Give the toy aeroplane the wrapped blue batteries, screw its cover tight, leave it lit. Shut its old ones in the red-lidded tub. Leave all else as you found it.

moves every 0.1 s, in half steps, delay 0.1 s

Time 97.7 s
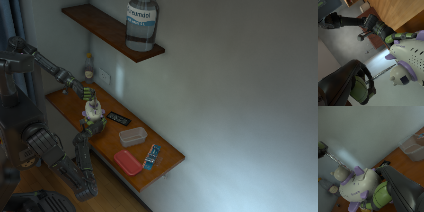C539 R448802574471521593595500530074t515503625i521593625m504590625r488585621l472604602e457803450 L448761575598515511490494599000t518463606i519446607m507455562r489456555l478458550e334716612

L496506499500564502500t502485493i505517485r500501500e556502498
L494506501502570500500t502482490i505520482e565534504
L494508501500550500500t503479487i506522479
L498506498500520502500t504476484i507524476e521528505
L499500494500504500500t503479488i506522479r500499500
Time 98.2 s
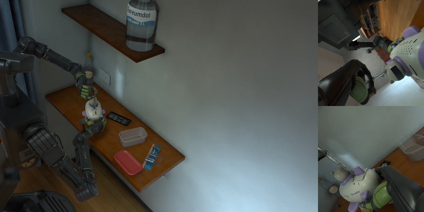C539 R448802574471521593595500530074t515503625i521593625m504590625r488585621l472604602e457803450 L446763574590516460542493591000t518462606i519446607m507455562r490457555l478458550e348716611

Lt502483492i505520483m500499498r500499499l500500499
Lt501488495i504517486
Lt501490496i504515487m500499499
Lm500500501l500500501
hold
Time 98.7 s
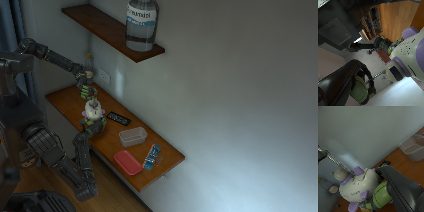C539 R448802574471521593595500530074t515503625i521593625m504590625r488585621l472604602e457803450 L446763573589516458543493590000t518463606i519446607m507454561r490456555l478458549e348718612

hold
L499498496
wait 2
L500498498
hold
L500498498500500502500
L500496498501496506500t501488495r500500501l501500500
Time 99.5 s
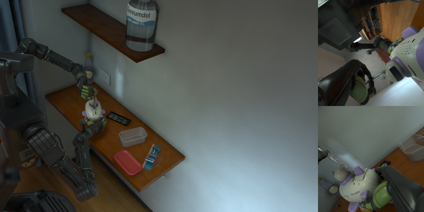C539 R448802574471521593595500530074t515503625i521593625m504590625r488585621l472604602e457803450 L447763573589516458543493590000t518463606i519446607m507454562r490456555l477458550e348718612

L500496498501494508500e496494499
L500498498501496506500e498506502
L499500496e496508503
L500500498e500506502
Le502506502
